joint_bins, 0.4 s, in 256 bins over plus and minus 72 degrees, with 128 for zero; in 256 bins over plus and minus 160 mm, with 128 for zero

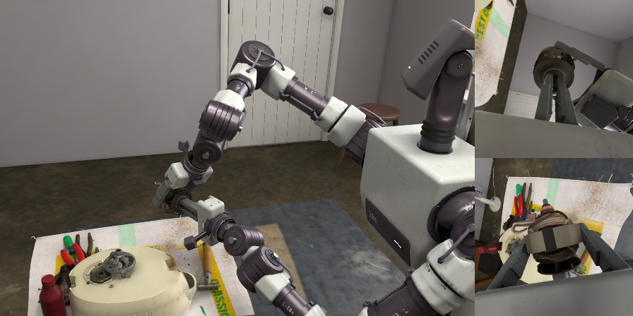R joints 126 34 -127 111 -79 -8 43, 567 -318 212, 39 -38 -84, -85 -49 -17, 85. L joints 36 -6 -51 94 -14 -26 -59, 542 -279 218, 50 -87 0, 1 0 100, 7. Torso joints 479. Camera 657 718 828, -23 -87 -43, -97 24 2

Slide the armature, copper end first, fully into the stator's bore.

128 128 128 128 128 128 128 184 128 128 128 128 128 128 128 1 128
